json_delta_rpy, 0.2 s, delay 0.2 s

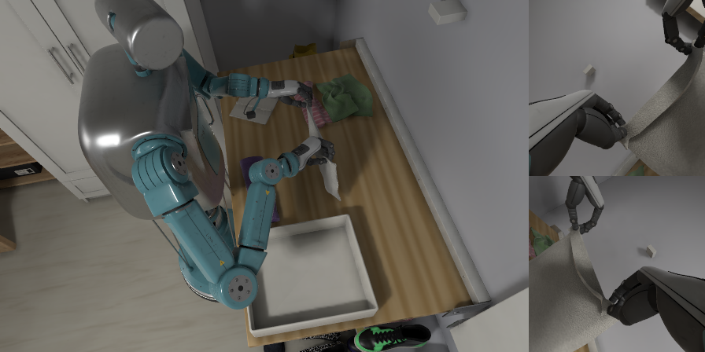R 449 -143 1061, 59 4 -81, 67 53 52, 1, tips 15 41 123, 21 58 125, 4 56 125. L 449 80 1060, 61 -5 -79, -78 19 -60, 0, tips 17 -43 122, 23 -58 125, 4 -55 124. Base. Camera 252 -715 1915, 2 55 -84, 98 -19 -11

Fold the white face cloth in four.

{"right": {"position": {"x": -14.1, "y": -0.1, "z": -8.9}, "grip": 0.00}, "left": {"position": {"x": -14.4, "y": 0.2, "z": -8.3}}}
